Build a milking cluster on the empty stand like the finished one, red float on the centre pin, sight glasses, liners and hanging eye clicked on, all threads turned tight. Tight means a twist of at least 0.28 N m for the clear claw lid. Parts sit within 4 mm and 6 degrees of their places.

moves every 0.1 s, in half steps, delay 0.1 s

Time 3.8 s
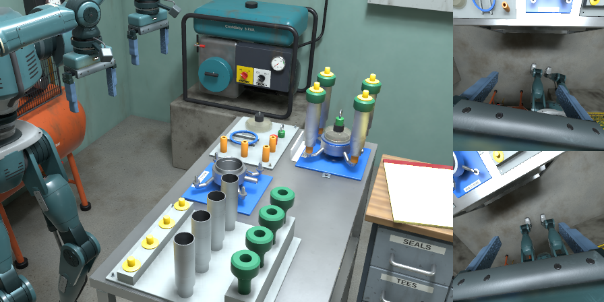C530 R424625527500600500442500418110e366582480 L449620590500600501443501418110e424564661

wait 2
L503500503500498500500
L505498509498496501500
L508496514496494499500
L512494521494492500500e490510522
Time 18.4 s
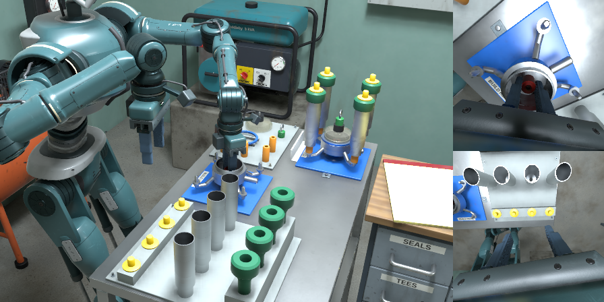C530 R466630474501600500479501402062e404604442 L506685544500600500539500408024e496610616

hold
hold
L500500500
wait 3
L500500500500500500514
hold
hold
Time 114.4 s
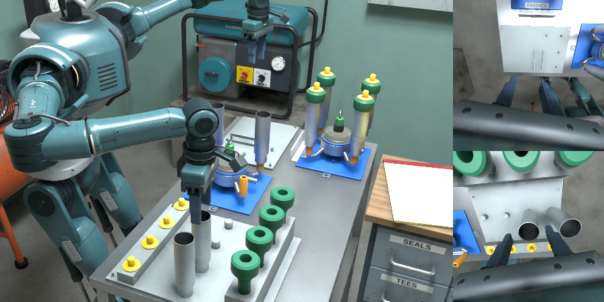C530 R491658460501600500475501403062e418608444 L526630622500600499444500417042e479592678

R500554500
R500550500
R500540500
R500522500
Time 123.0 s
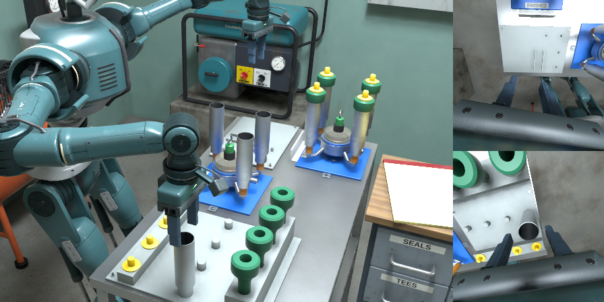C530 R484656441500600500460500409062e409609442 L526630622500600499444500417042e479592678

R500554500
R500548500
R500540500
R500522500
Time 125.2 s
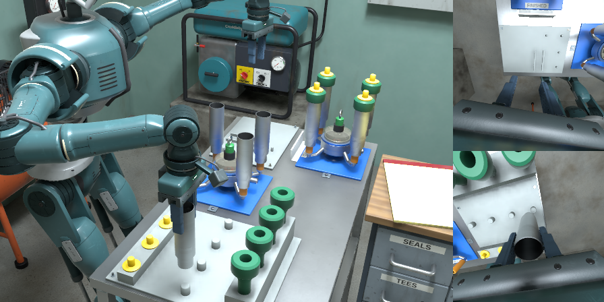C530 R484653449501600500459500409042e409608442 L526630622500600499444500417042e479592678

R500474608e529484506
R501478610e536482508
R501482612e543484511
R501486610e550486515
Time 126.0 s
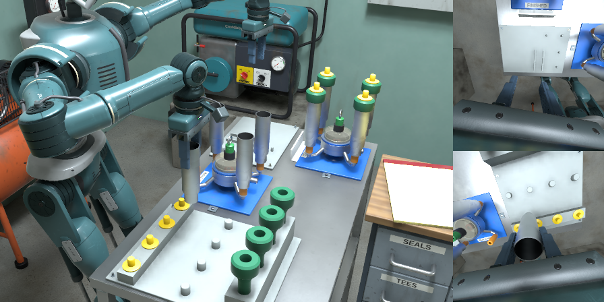C530 R484644494501600500459500409042e427602447 L526631622500600499444500417042e479592678

R501494610
R501494610
R500498608e572478556
R500500602502502499500e564478556
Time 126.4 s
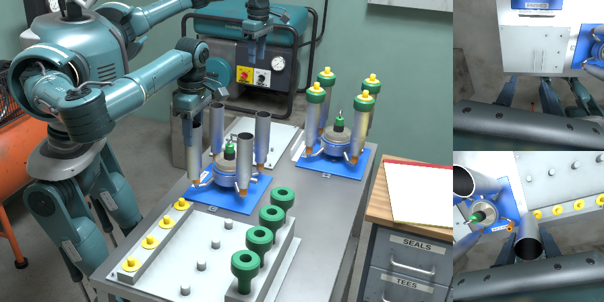C530 R485643517501600500460500409042e442599456 L526630622500600499444500417042e479592678

R501502577
R501504548
R500502521
R500500506
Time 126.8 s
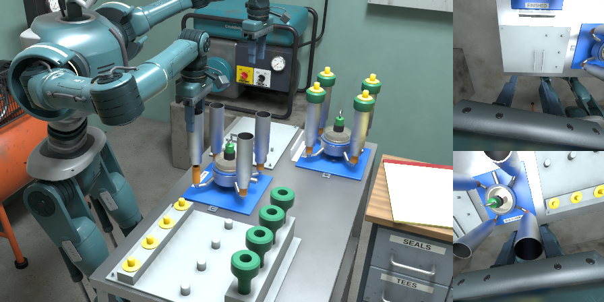C530 R485644533501600500459501409042e453595465 L526630622500600499444500417042e479592678

hold
hold
R500508500
R502518499
R501524498
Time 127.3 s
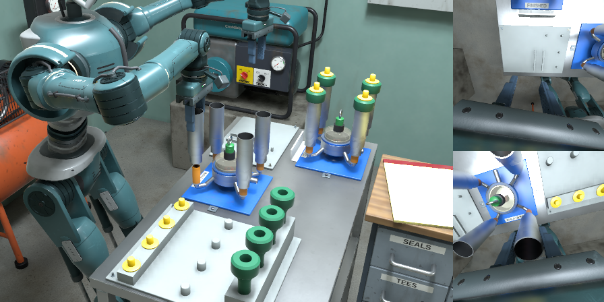C530 R485644534501600501459501409042e453596466 L526630622500600499444500417042e479592678

R502526499
R500526500
R498528501
R500524500498500501500
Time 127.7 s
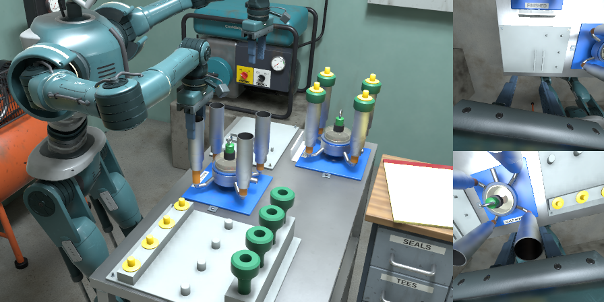C530 R485650534501600501459501409042e454599466 L526630622500600499444500417042e479592678

R500520500
R500512500
hold
hold
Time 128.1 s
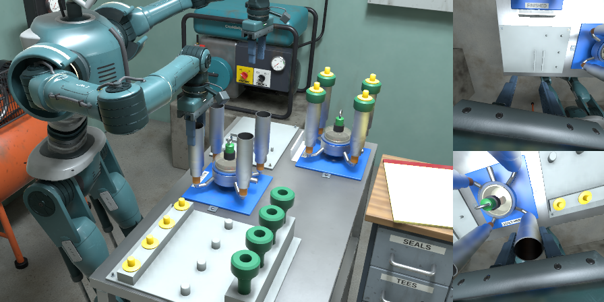C530 R485654534501600500459500409042e454601466 L526630622500600499444500417042e479592678

hold
hold
R500500500
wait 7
R500500500500500500531
hold
hold
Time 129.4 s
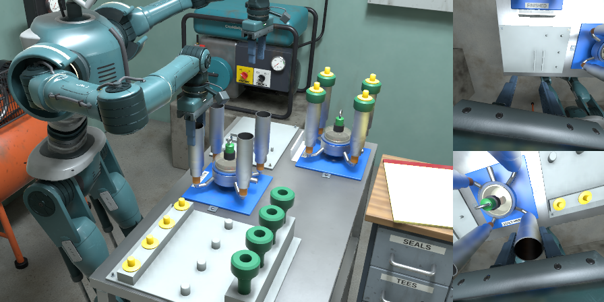C530 R485654534501600500459500409044e454601466 L526630622500600499444500417042e479592678

hold
hold
hold
R500496500
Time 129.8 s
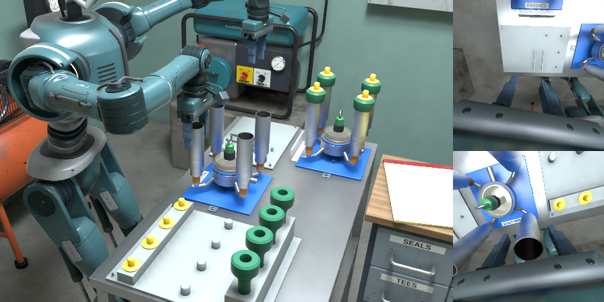C530 R485654534501600500459500409073e454601466 L526630622500600499444500417042e479592678

R500486500
R500470500
R503446497
R511430488500504500500
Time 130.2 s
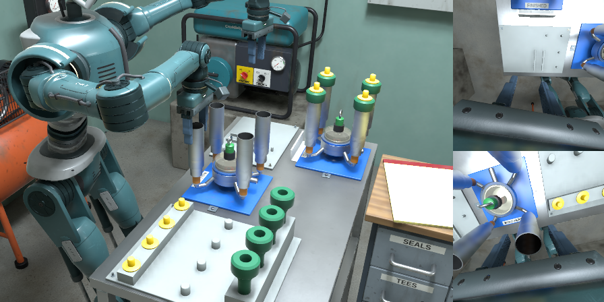C530 R485650534501600500459500409073e454599466 L526630622500600499444500417042e479592678

R530434473500510500500
R547450455500516500500
R564470440500520500500
R574488431500522500500
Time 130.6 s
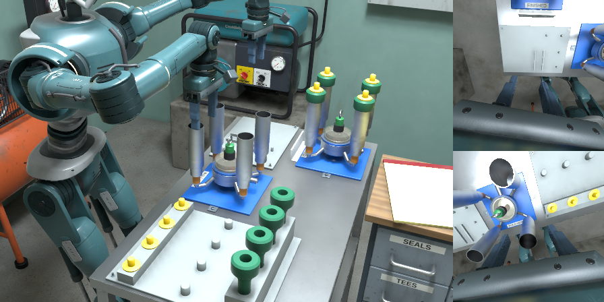C530 R492637527501600500451500413073e452595465 L526630622500600499444500417042e479592678

R575504428500524500500
R575512428500524500500e499504498
R575520428500524500500
R576524430498524501500
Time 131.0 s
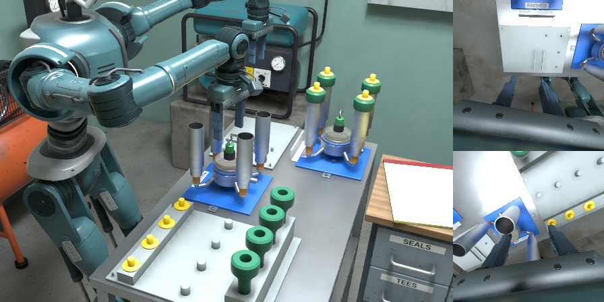C530 R508638512500600501437501422073e451596464 L526630622500600499444500417042e479592678

R574530433498524499500
R574534433499522498500
R572538433499522498500
R570542434499522498500
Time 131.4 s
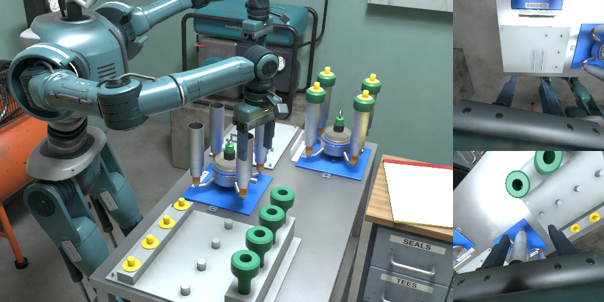C530 R523644498500600501425500434073e454599466 L526630622500600499444500417042e479592678

R566548439498520499500
R558550448499518498500
R540544465499512498500
R522532481499506498500
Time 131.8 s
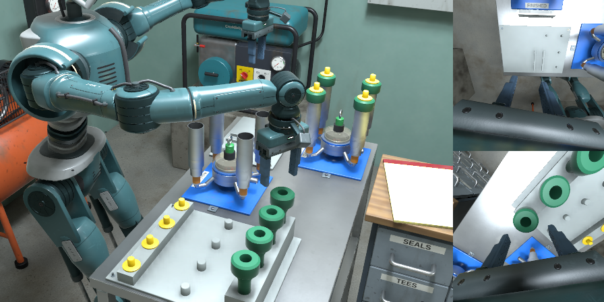C530 R535653486500600501417500445073e461603473 L526630622500600499444500417042e479592678

R508516493
R504506499
hold
hold
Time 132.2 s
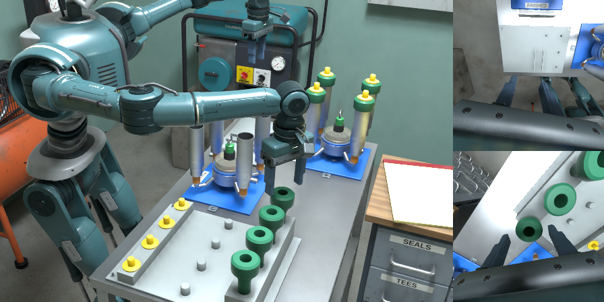C530 R537656484501600500416501446073e462605475 L526630622500600499444500417042e479592678

R498512501
R498524501
R498538501
R500542500
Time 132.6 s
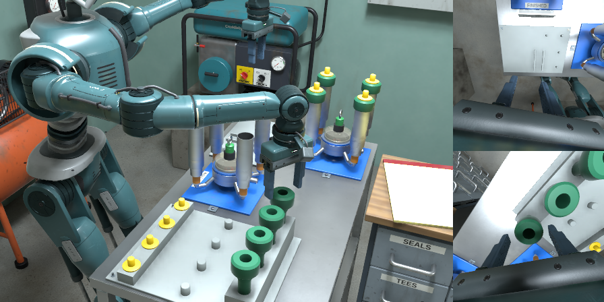C530 R537660484501600500416501446073e462607474 L526630622500600499444500417042e479592678

R500540500
R500530500
R500518500
hold
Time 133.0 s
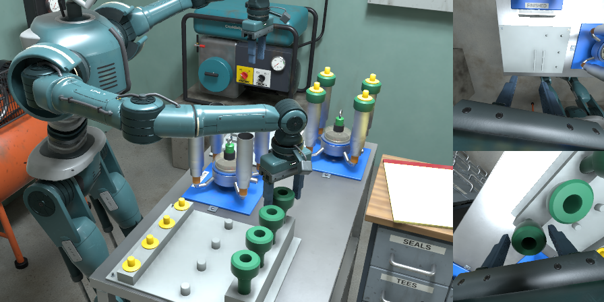C530 R537667484501600500416501446073e462610474 L526630622500600499444500417042e479592678

hold
hold
R501498502500500500460
R500498500500500500460
R500500500500500500460
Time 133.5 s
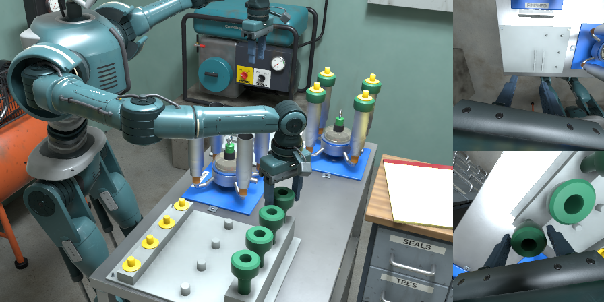C530 R537668484501600500416501446067e462611474 L526630622500600499444500417042e479592678

R500500500500500500460
R500500500500500500490
R500500500500500500490
R500492500500500500490
R500478500
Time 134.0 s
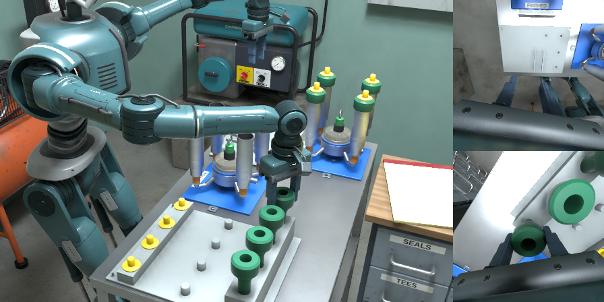C530 R537667484501600500416501446054e462611474 L526630622500600499444500417042e479592678

R500452500
R500426500
R501404502
R501398502
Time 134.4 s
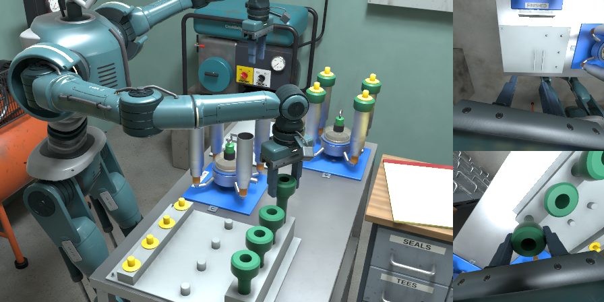C530 R537656484501600500416501446054e462606474 L526630622500600499444500417042e479592678

R500400513
R497410532498498501500
R495420556498494501500
R492430573501492502500
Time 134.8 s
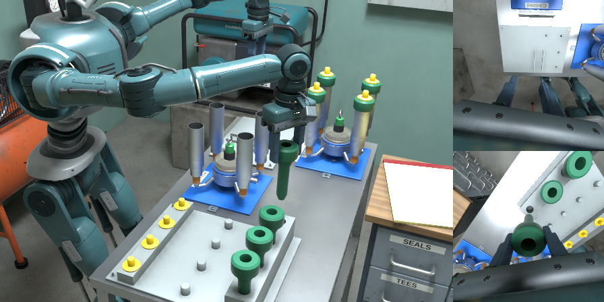C530 R536636488501600499416500445054e463597478 L526630622500600499444500417042e479592678

R492438586501490502500
R491446592500490500500
R490452595500490500500
R489456597500490500500
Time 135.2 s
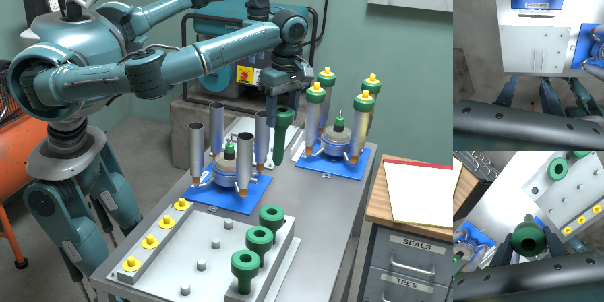C530 R535624506500600499420500439054e465590485 L526630622500600499444500417042e479592678

R489460597500490500500e510472549
R490466601502490499500e512472555
R492468600502490499500
R490472601500488500500 L500500500
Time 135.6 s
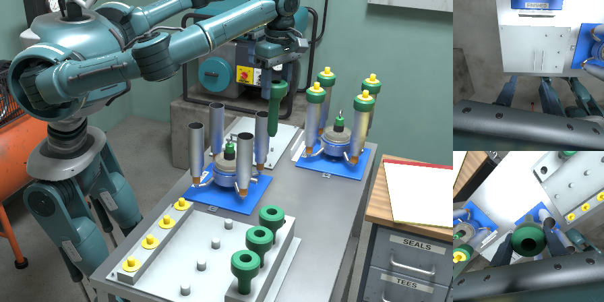C530 R533616527500600500425500434054e468585495 L526630622500600499444500417042e479592678

R490476601500488500500
R489484597500490500500
R492492579500492500500
R495500554
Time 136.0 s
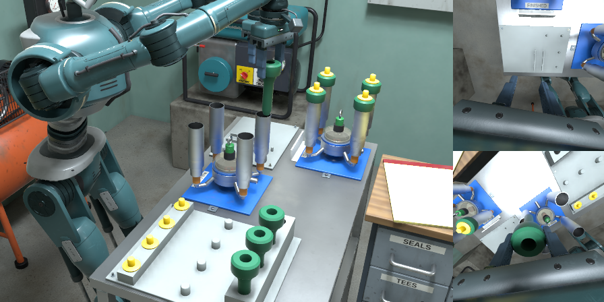C530 R530611547500600500430500428054e470582509 L526630622500600499444500417042e479592678

R497506526502498499500
R498504509502498499500
hold
hold
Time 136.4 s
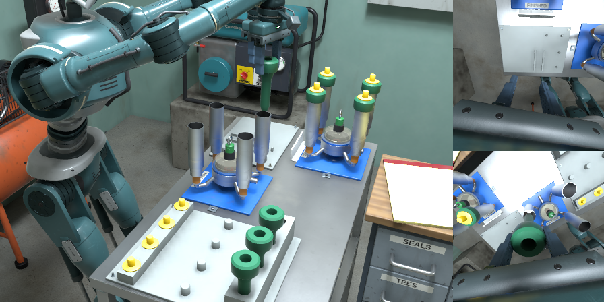C530 R530612553501600500432501427054e470582514 L526630622500600499444500417042e479592678

hold
R498510501
R496522501
R498538501
R500550500
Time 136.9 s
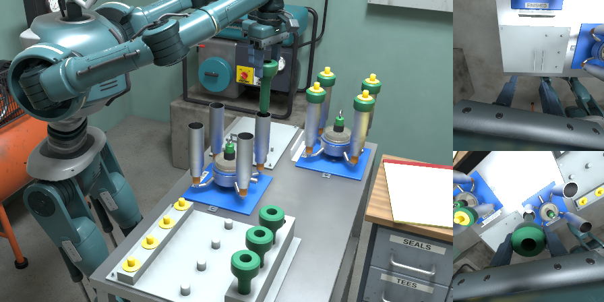C530 R530614553501600500432500427054e470583512 L526631622500600499444500417042e479592678

R500570500
R498584501
R498584501
R500570500
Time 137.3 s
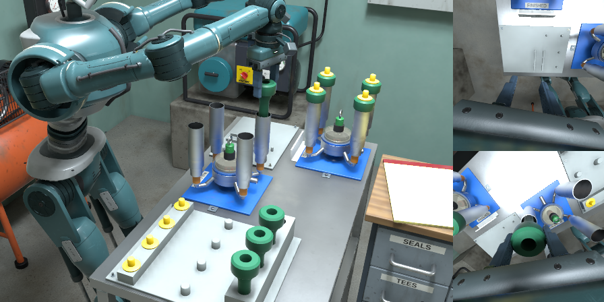C530 R529630553501600500432500427054e472589507 L526631622500600499444500417042e479592678

R500550500
R498536501
R498530501
R499532498
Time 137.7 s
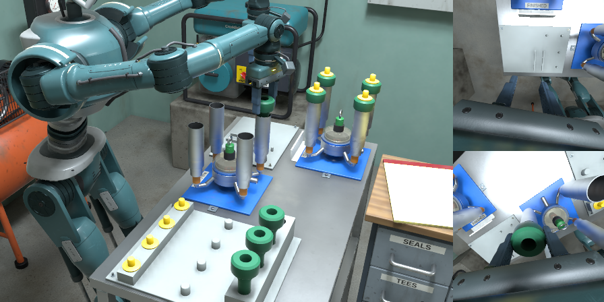C530 R529640553501600500432500427054e473595504 L526631622500600499444500417042e479592678

R502528499
R500526500
R498534501
R498542501
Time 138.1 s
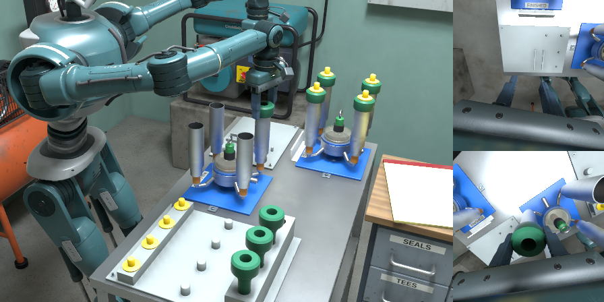C530 R529643553501600500432501427054e473597503 L526630622501600499444500417042e479592678

R501544502
R501540502
R502524501
R500508500
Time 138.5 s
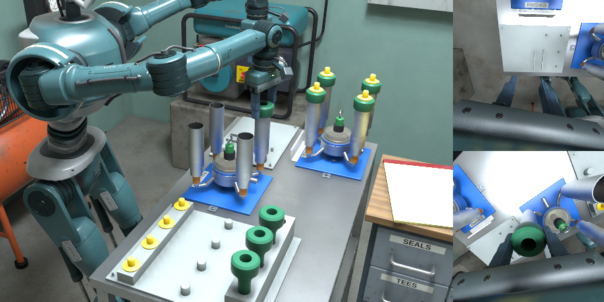C530 R529643553502600500432501427054e473597503 L526630622501600499444500417042e479592678

R500504500
hold
hold
hold
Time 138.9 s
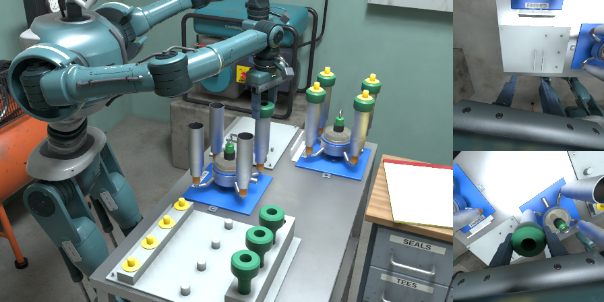C530 R529643553501600500432501427054e473597503 L526630622500600499444500417042e479593678

hold
R500500500500500500500
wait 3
R500500500500500500518
hold
hold
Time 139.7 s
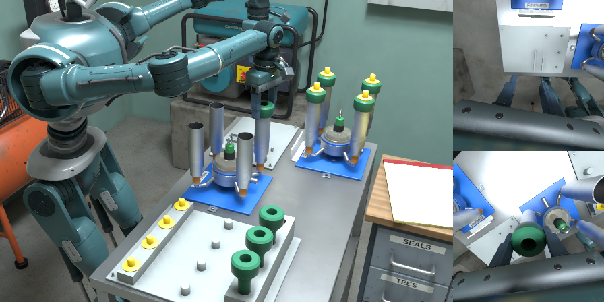C530 R530643553501600500432501427056e473597503 L526630622500600499444500417042e479592678

hold
hold
R500490500
R501476502
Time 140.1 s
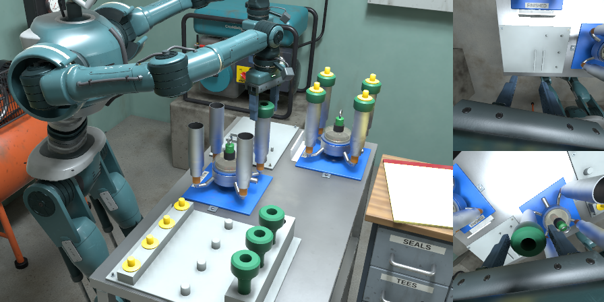C530 R530643553501600500432501427072e473597503 L526630622500600499444500417042e479592678

R499454498
R499440490
R500446463500504500500
R501464433501506502500
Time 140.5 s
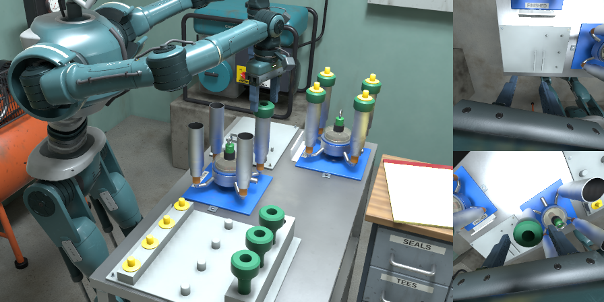C530 R529635552501600500432501427072e473593504 L526630622500600499444500417042e479592678

R500486408501506502500
R502500398500506500500
R500512394498508501500
R498520394498508501500
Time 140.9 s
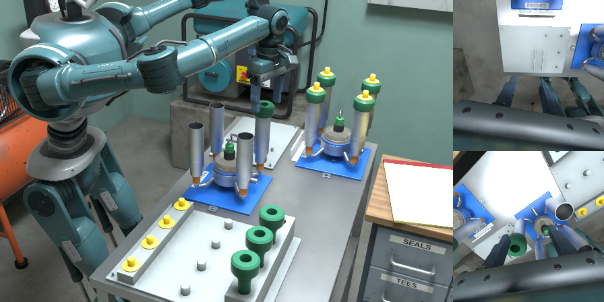C530 R529630538501600501429501429072e469592493 L526631622500600499444500417042e479592678

R498526394500508500500
R500530394500508500500
R501532396500508500500
R500534400500508500500
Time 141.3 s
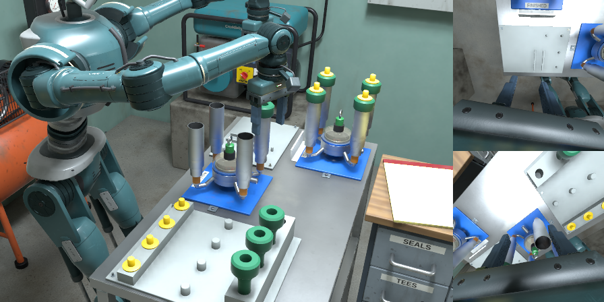C530 R529636513501600500425501434072e463595479 L526630622500600499444500417042e479592678

R500536400498508501500
R500538398498508501500
R500540398500508500500
R500542400500508500500
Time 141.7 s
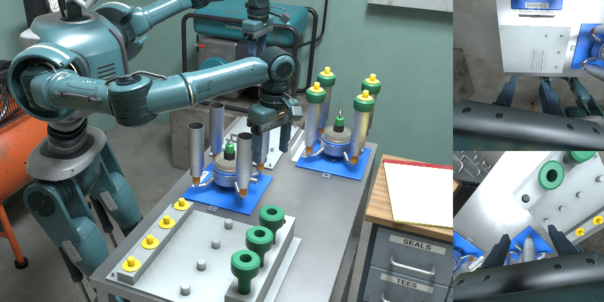C530 R529643492500600500421500439072e458600470 L526630622500600499444500417042e479592678

R499544404500508500500
R499546411498508501500
R501540431
R500532458500502500500
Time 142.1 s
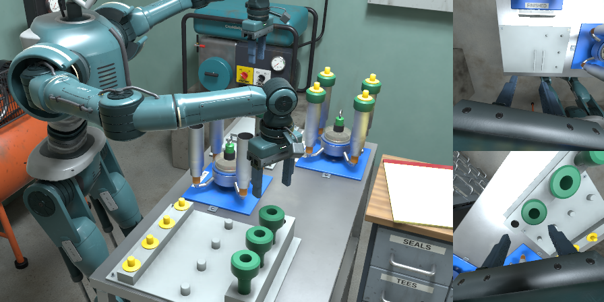C530 R529652472500600500418500443072e454604465 L526630622500600499444500417042e479592678

R500518479
hold
hold
hold
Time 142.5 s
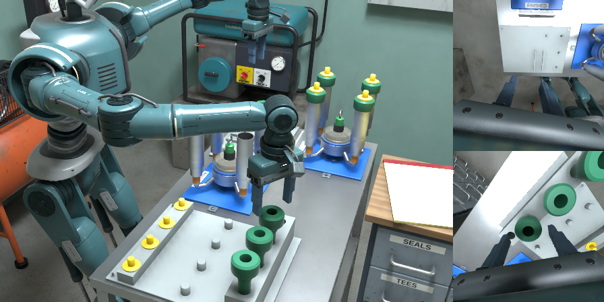C530 R529657466500600500417500444072e454606464 L526630622500600499444500417042e479592678

hold
R501512502
R501524502500502500500
R500538500
R502544499
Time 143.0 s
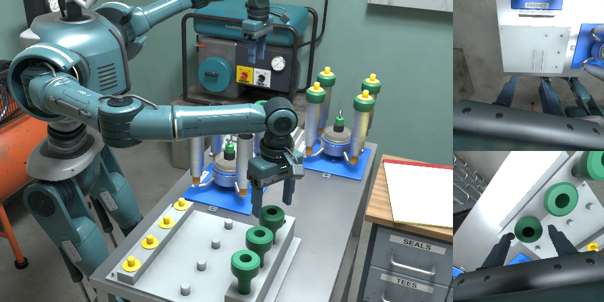C530 R529659466500600500417500444072e454607464 L526630622500600499444500417042e479592678

R500540500
R500530500
R498516501
R500506500
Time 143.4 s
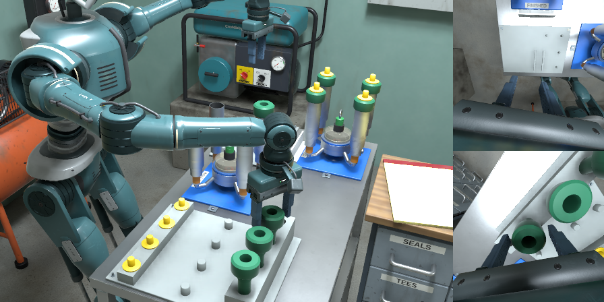C530 R529667466500600500417500445072e454611464 L526630622500600499444500417042e479592678

hold
hold
R500500500500500500460
R500500500500500500460
R500500500500500500460
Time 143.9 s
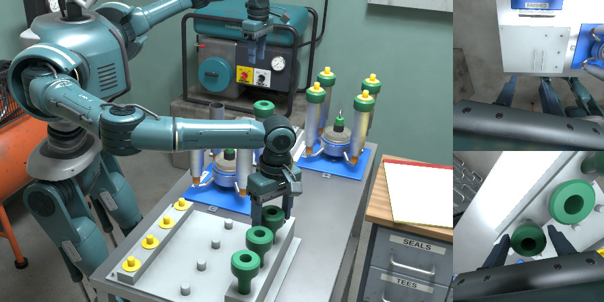C530 R529667466500600500417500445066e454611464 L526630622500600499444500417042e479592678

R500500500500500500460
R500500500500500500490
R500500500500500500490
R500498500500500500490
R500484500
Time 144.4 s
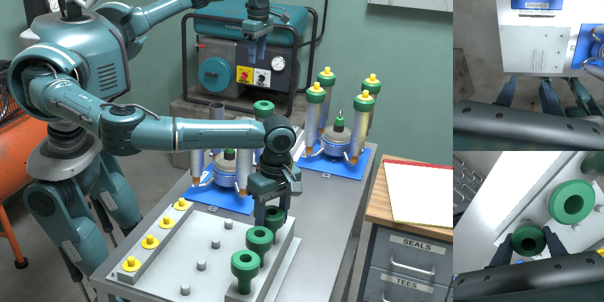C530 R529667466500600500417500445054e454611464 L526630622500600499444500417042e479592678

R500464500
R501434502
R501412502e500454506
R499396504
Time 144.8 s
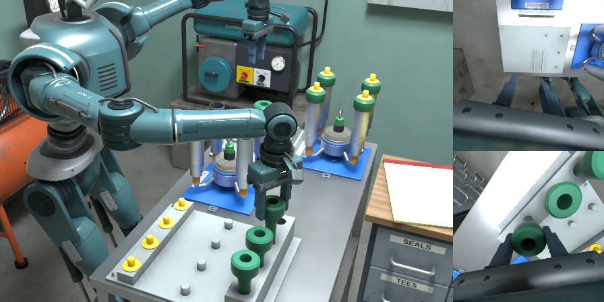C530 R529658466500600500417500445054e454608464 L526631622500600499444500417042e479592678

R497394511500498500500
R491398528
R486406546500496500500
R480416562
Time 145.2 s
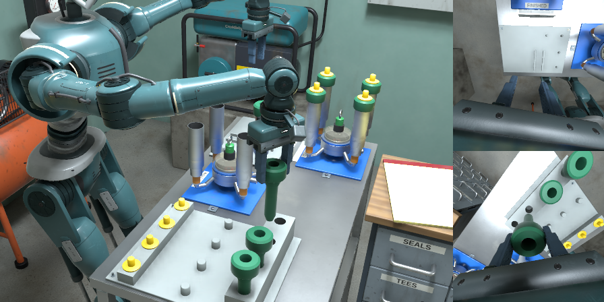C530 R528637470501600500417500444054e454598466 L526631622500600499444500417042e479593678

R477426573500494500500
R474436583500494500500
R472444589500494500500e498462513
R470454592500494500500e496458516
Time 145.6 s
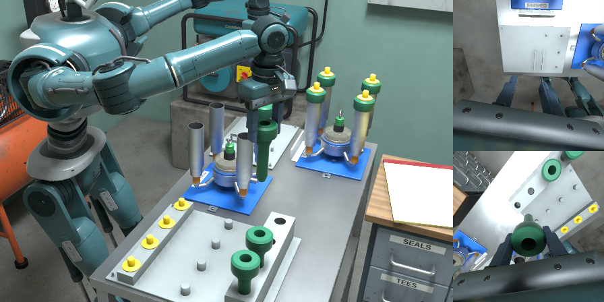C530 R523622486501600500420501441054e453591468 L526630622500600499444500417042e479592678

R470460596500492500500e497458520
R470466598501492502500e499458525
R470470598501494502500e504464528
R469474601501494502500e509472531
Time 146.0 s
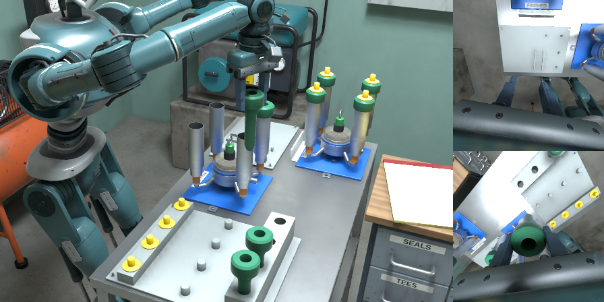C530 R517614506501600499423500436054e453582472 L526630622500600499444500417042e479593678

R467478601500492500500
R467482601502492499500
R467484603502492499500
R469488603500492500500
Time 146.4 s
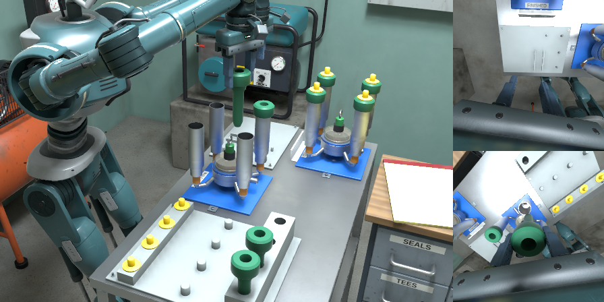C530 R510610527501600500426500433054e455577479 L526631622500600499444500417042e479592678

R469492603500494500500
R467496603502494499500e516480554
R467500601502492499500
R468506599500492500500
